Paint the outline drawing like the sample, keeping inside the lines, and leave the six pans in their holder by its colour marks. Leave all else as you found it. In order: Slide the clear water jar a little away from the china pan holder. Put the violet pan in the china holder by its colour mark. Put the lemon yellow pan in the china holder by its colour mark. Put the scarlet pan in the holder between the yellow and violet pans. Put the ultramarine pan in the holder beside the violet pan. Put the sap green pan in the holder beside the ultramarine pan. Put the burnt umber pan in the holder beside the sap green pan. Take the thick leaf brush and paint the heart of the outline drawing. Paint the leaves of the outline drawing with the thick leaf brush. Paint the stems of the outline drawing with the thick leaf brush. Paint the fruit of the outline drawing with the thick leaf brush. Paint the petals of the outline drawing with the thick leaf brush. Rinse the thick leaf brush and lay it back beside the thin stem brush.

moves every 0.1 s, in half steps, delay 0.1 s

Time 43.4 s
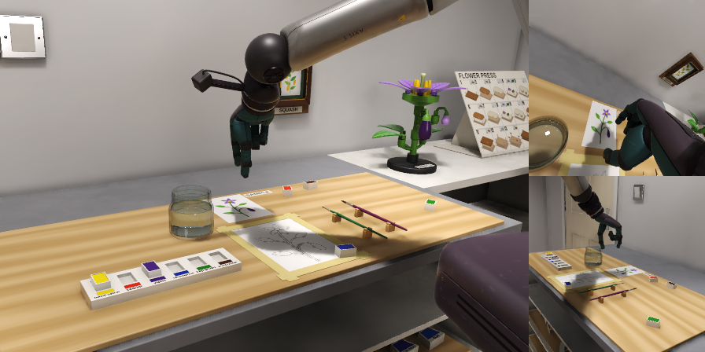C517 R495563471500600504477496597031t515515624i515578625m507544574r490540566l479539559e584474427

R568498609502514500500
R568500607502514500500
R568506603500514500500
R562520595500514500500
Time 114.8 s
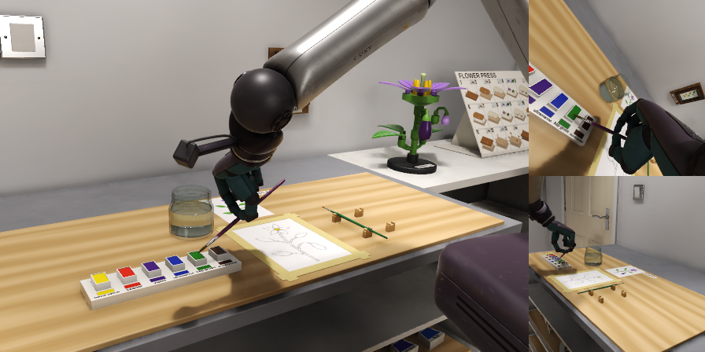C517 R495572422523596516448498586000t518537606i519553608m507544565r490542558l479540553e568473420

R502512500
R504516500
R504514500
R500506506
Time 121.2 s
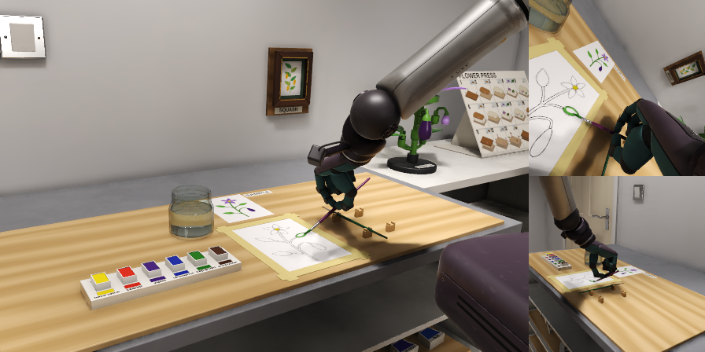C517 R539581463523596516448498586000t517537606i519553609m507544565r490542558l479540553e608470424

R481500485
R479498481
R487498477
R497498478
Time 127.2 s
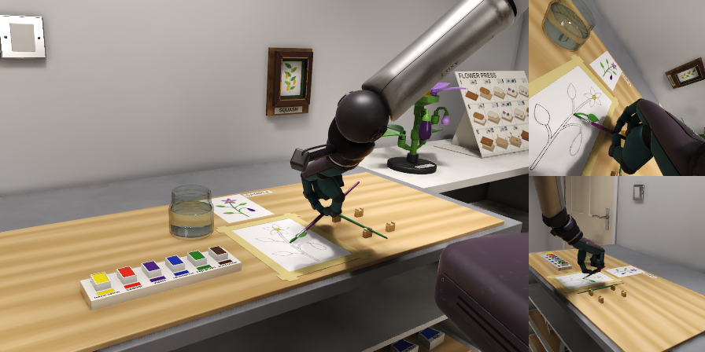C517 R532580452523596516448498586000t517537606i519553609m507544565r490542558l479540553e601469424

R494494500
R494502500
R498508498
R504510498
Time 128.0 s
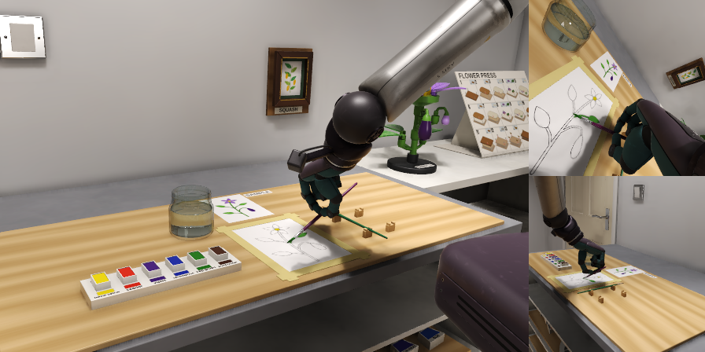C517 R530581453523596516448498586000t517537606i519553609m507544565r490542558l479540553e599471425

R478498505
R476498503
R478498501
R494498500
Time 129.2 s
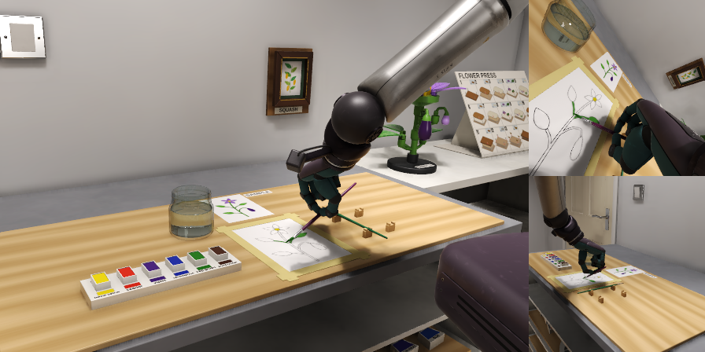C517 R531581452523596516448498586000t517537606i519553609m507544565r490542558l479540553e600470425

R498486498
R488488502
R476490503
R470496505
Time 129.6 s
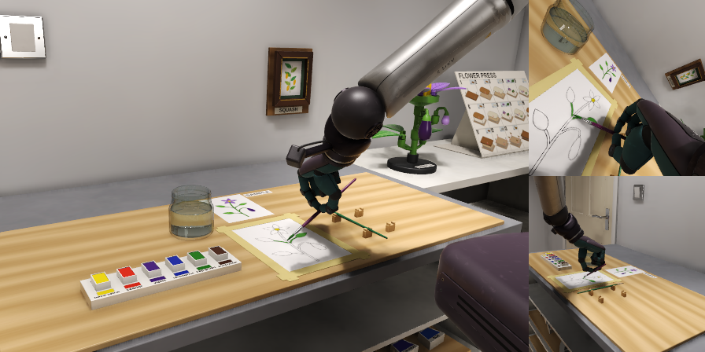C517 R529579453523596516448498586000t517537606i519553609m507544565r490542558l479540553e599470424

R470500505
R482502503
hold
hold
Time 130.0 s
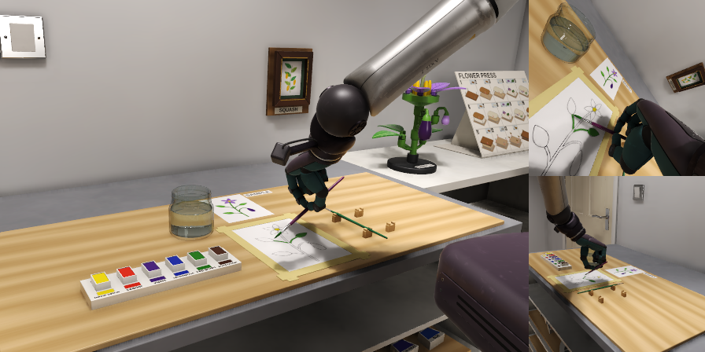C517 R524579454523596516448499586000t517537606i519553609m507544565r490542558l479540553e596471426

R502500498
hold
hold
R502502498
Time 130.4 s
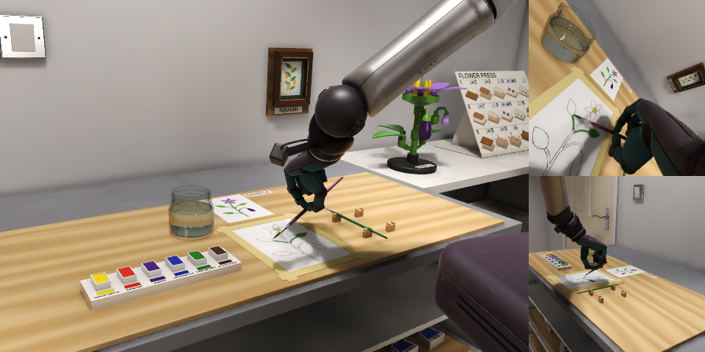C517 R524579454523596516448498586000t517537606i519553609m507544565r490542558l479540553e596471426

R502506498
R504510498
R504508500
R502504506
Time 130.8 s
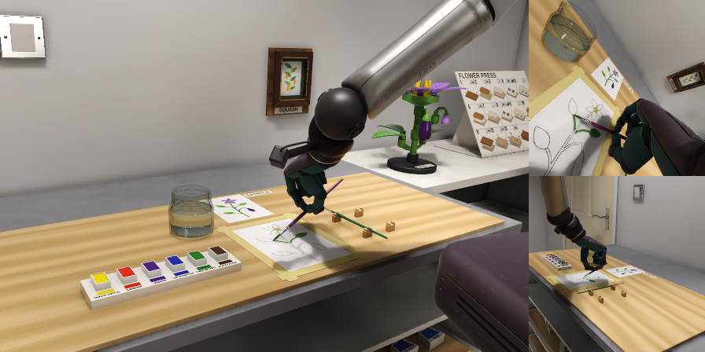C517 R524581454523596516448499586000t517537606i519553609m507544565r490542558l479540553e595472427

R496500510
R490500512
R486498511
R486498507
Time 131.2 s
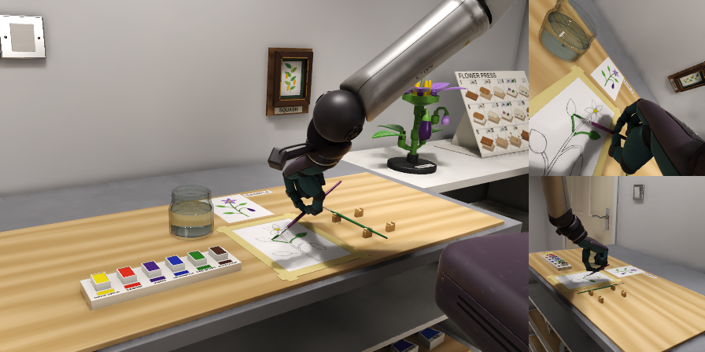C517 R523581455523596516448498586000t517537606i519553609m507544565r490542558l479540553e595473427

R484498503
R482498497
R482500495
R482498493
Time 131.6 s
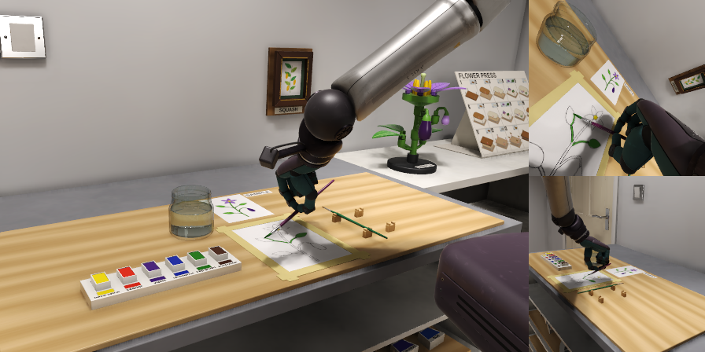C517 R520581456523596516448499586000t517537606i519553609m507544565r490542558l479540553e593474428

R484498493
R494498490
R509498486e506502502
R519498485
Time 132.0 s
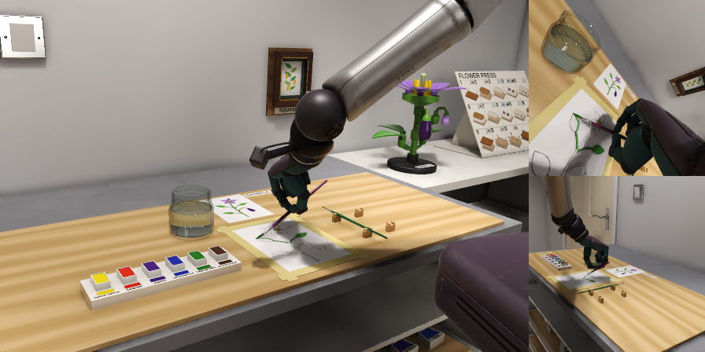C517 R517581455523596516448499586000t517537606i519553609m507544565r490542558l479540553e590475428

R521498487
R520498489
R520498493
R522498497
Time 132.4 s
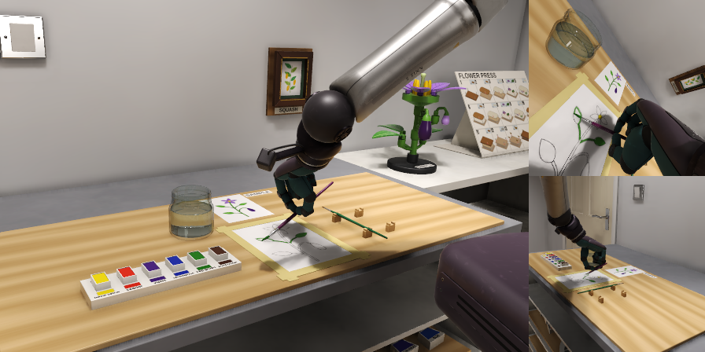C517 R520581453523596516448498586000t517537606i519553609m507544565r490542558l479540553e592474428

R522498501
R518500505
R514500509
R502500512
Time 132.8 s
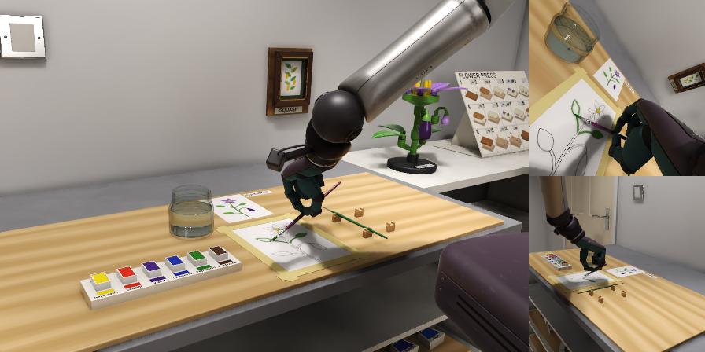C517 R524581453523596516448498586000t517537606i519553609m507544565r490542558l479540553e595473427

R491498514
R480498511
R476498505
R474498499
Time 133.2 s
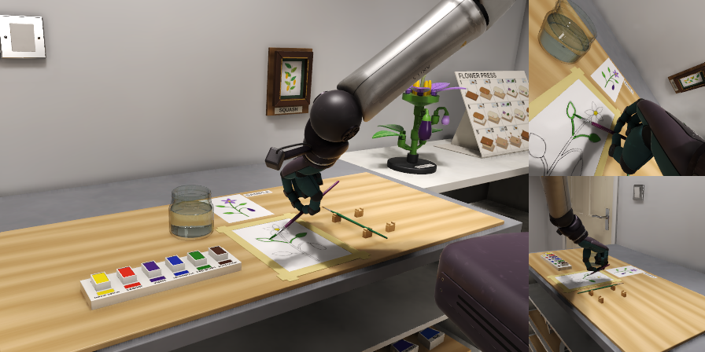C517 R522581456523596516448499586000t517537606i519553609m507544565r490542558l479540553e594474428

R476498493
R492498490
R509498484
R523498485
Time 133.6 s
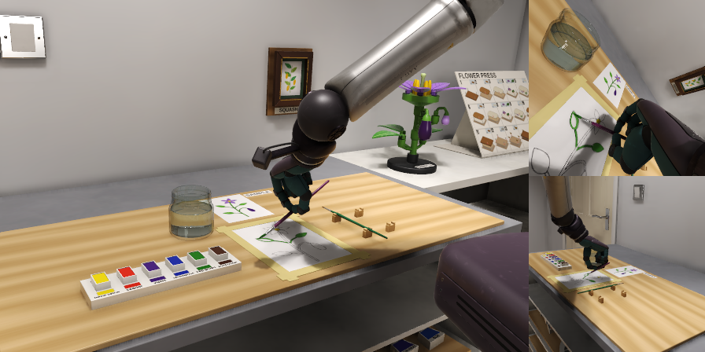C517 R518581455523596516448499586000t517537606i519553609m507544565r490542558l479540553e591474428

R529498487
R528498495
R526498503
R512498510
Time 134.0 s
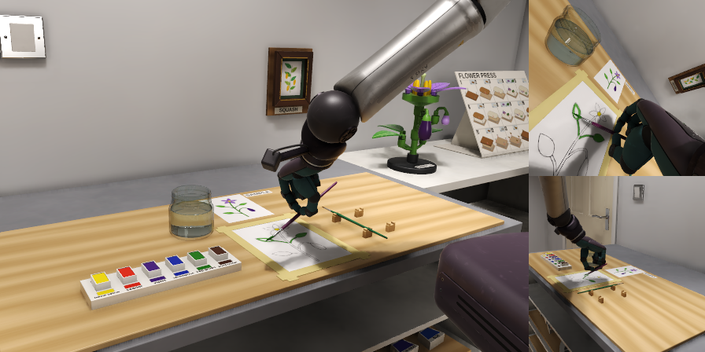C517 R523581453523596516448498586000t517537606i519553609m507544565r490542558l479540553e594472427

R495498514
R484498511e496514512
R482500505e492514512
R478500499
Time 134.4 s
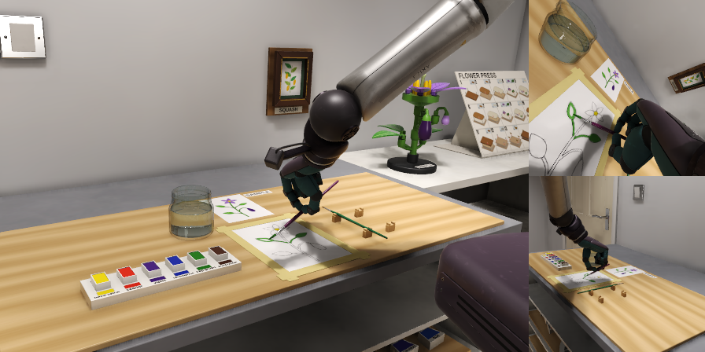C517 R522581455523596516448499586000t517537606i519553609m507544565r490542558l479540553e594474428

R478498495
R492498490
R510498488
R521498487
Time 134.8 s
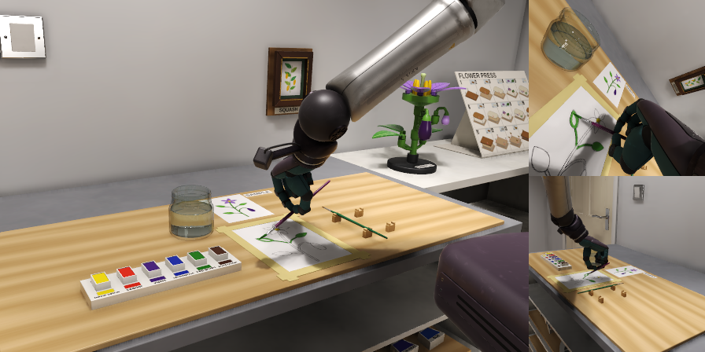C517 R519581455523596516448499586000t517537606i519553609m507544565r490542558l479540553e592474428

R524498489
R524498497
R520498503
R506498508
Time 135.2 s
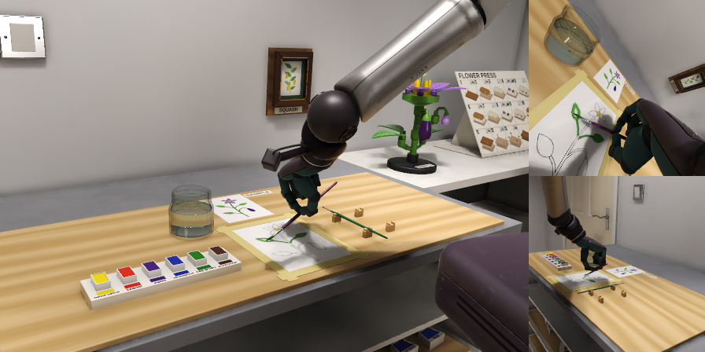C517 R522581453523596516448498586000t517537606i519553609m507544565r490542558l479540553e594473428

R490498510
R478500507
R476500501
R492498494
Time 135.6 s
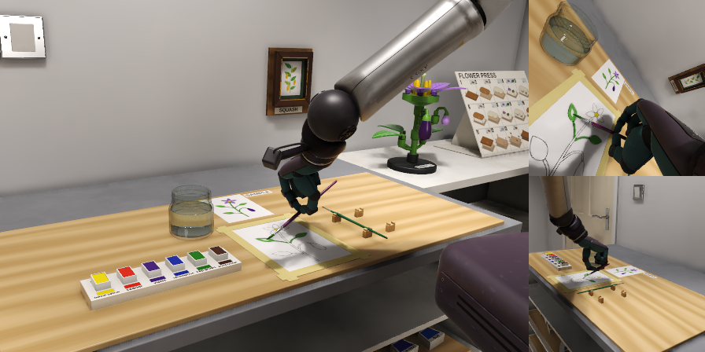C517 R520581455523596516448499586000t517537606i519553609m507544565r490542558l479540553e592474428

R510498488
R524498489
R526498495
R510498502
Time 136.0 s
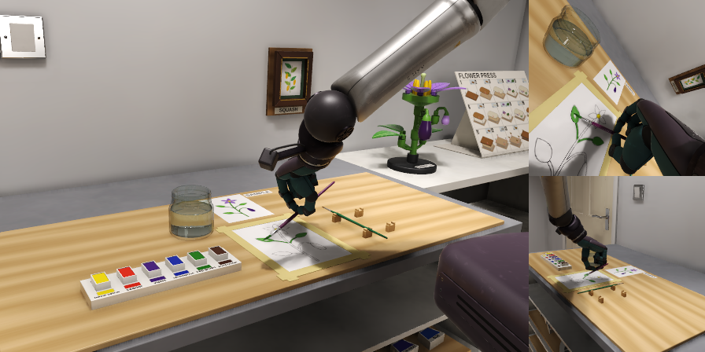C517 R522581454523596516448498586000t517537606i519553609m507544565r490542558l479540553e594473427

R492498504
R484498499
R490498496
R506498498
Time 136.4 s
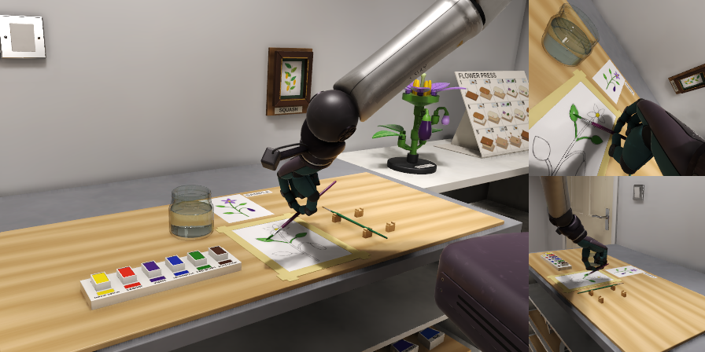C517 R520581454523596516448498586000t517537606i519553609m507544565r490542558l479540553e592473428

R516498503e514502503
R508498504
R492498502
R484492499
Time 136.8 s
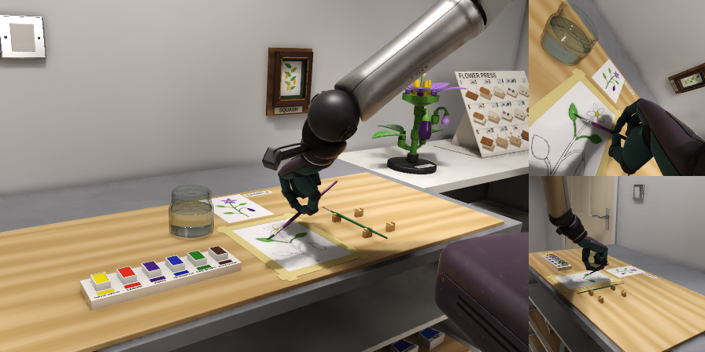C517 R522581455523596516448499586000t517537606i519553609m507544565r490542558l479540553e593474428

R488480498
R492458496502500498500
R490438496504498494500
R474428497513494485500
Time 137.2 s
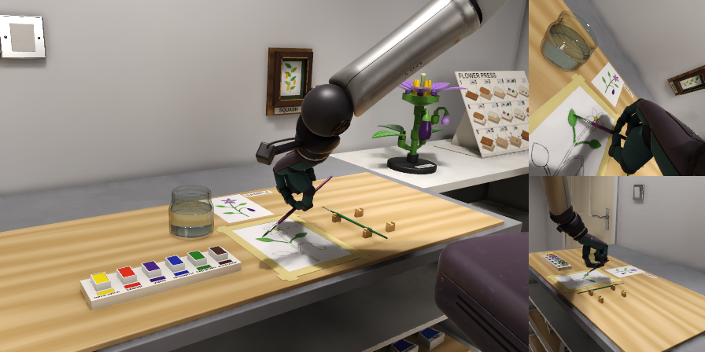C517 R519577455524596516448498585000t517537606i519553609m507544565r490542558l479540553e593471425

R458428496519490477500
R446432496523488471500
R444432496525490467500
R446432496527490467500e431502481
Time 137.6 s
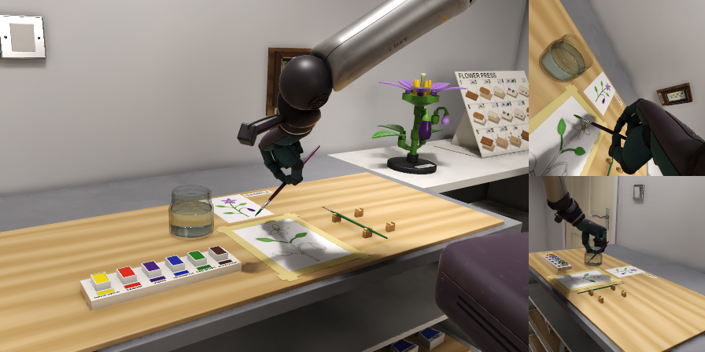C517 R512564455536589529443497582000t517537606i519553609m507544565r490542558l479540553e583467420

R446432496527488467500
R442436498525488469500
R434440499523490469500
R424456507519492477500
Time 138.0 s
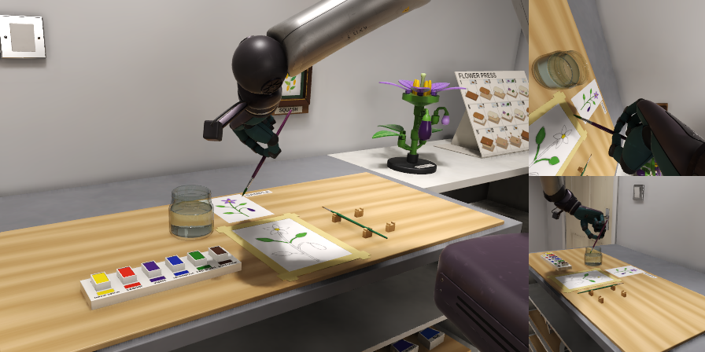C517 R502552455550574545437496577000t517537606i519553609m507544565r490542558l479540553e570469417

R415476515513494485500
R419494519508496492500
R431502517
R458502510
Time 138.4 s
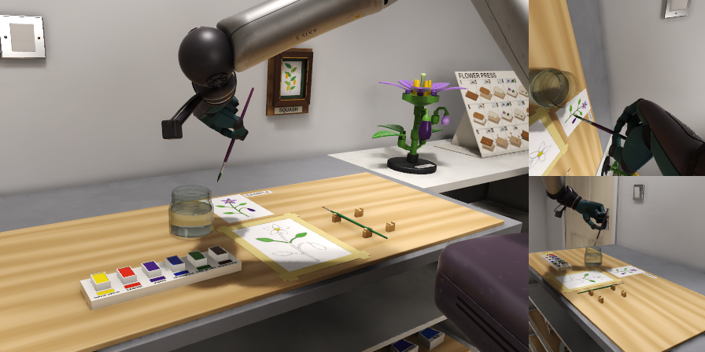C517 R488547458555566551434497575000t517537606i519553609m507544565r490542558l479540553e560474416

hold
hold
hold
R496520492
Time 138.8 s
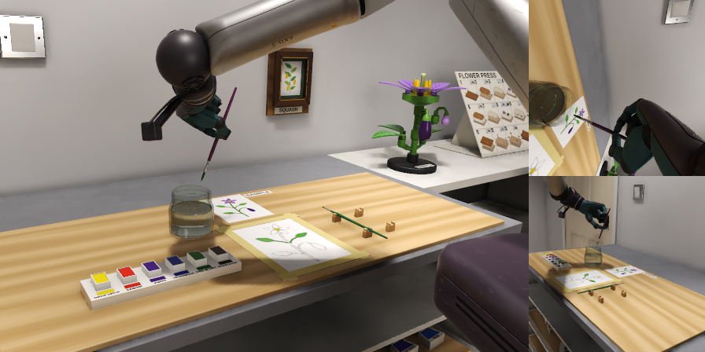C517 R483548459555565552434497575000t517537606i519553609m507544565r490542558l479540553e556477416

R489540486
R481558479
R479562477
R481560479
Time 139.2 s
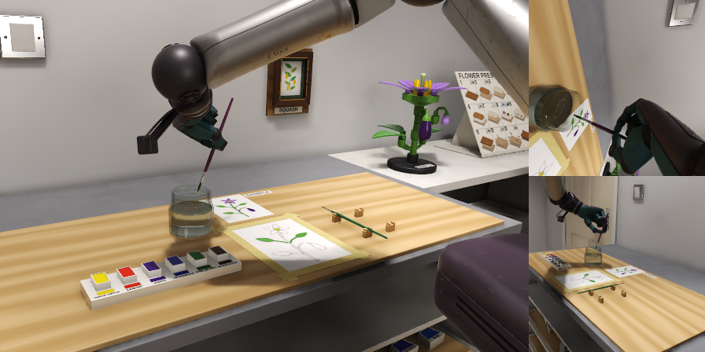C517 R480555457555565552434497575000t517537606i519553609m507544565r490542558l479540553e551482417

R485552481
R490532488
R498510494
R512476506
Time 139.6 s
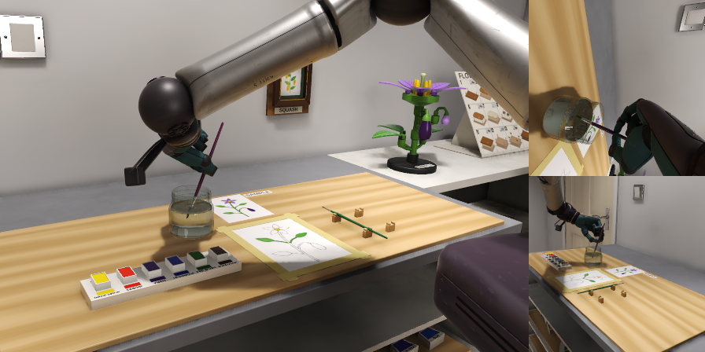C517 R477564454555565552434496575000t517537606i519553609m507544565r490542558l479540553e546486416

R521446515e530474507
R529422521
R531416515
R529434473498500502500
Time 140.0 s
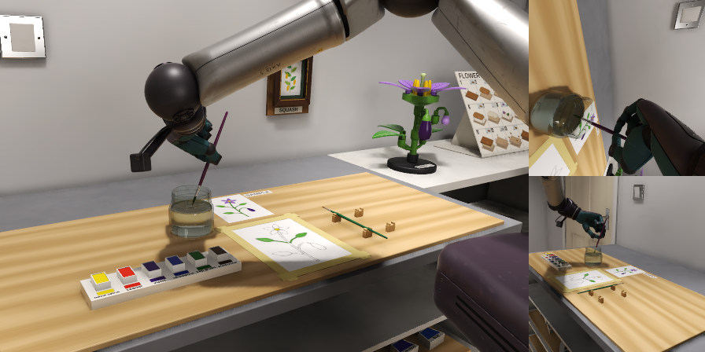C517 R481554457555565552433496575000t517537606i519553609m507544565r490542558l479540553e553480417

R525460427496502504500
R526494403492504512500
R528520405485508519500
R533540423479512527500
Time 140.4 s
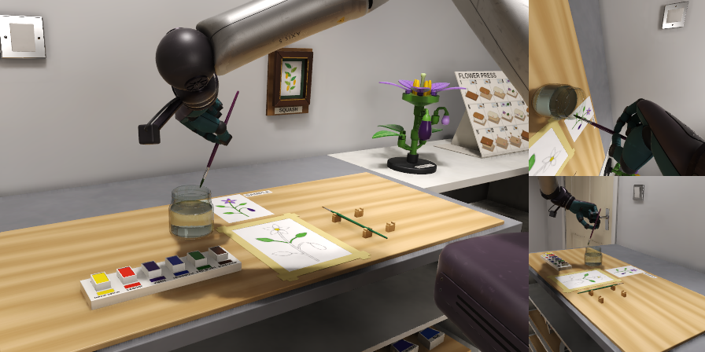C517 R485549445553569549434496575000t517537606i519553609m507544565r490542558l479540553e557473414

R535548437475514531500
R536552445473514533500
R534552445473512533500
R534552445473512533500
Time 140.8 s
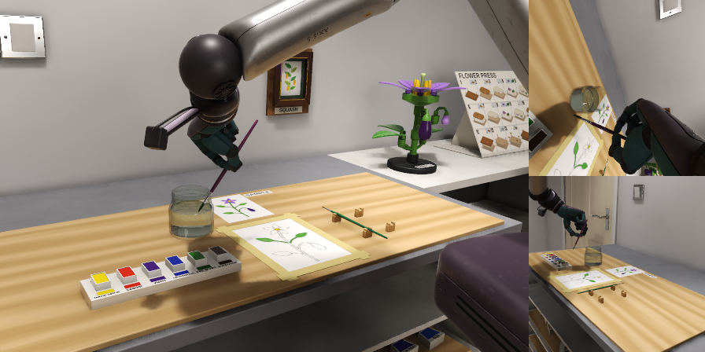C517 R490559433541585534441496581000t517537606i519553609m507544565r490542558l479540553e564472416

R532552447475512533500e537504526
R528554457479510527500
R521552469485508519500
R511536482492504510500
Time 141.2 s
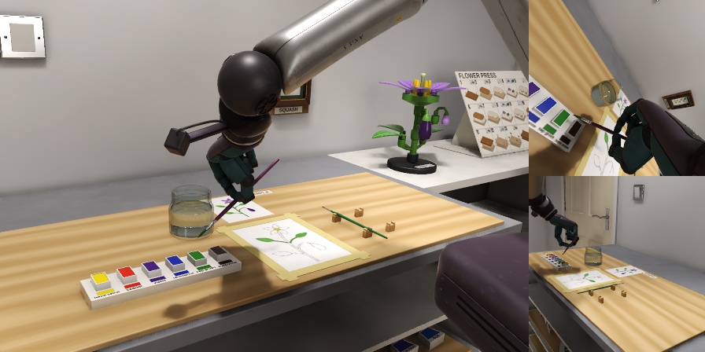C517 R495569424526595519448497585000t517537606i519553609m507544565r490542558l479540553e568473420

hold
hold
hold
R504504498
